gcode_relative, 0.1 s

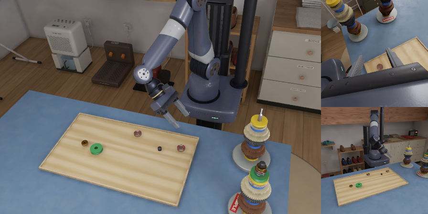R 422 -2 201, 14 70 -70, 98 -20 1, 63. Base. Camera 1192 248 1017, -67 -29 -68, -34 94 -6

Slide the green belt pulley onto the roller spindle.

G91 G1 X6.2 Y-24.4 Z-8.0 A0.1 B-0.1 C-1.3 S62.6
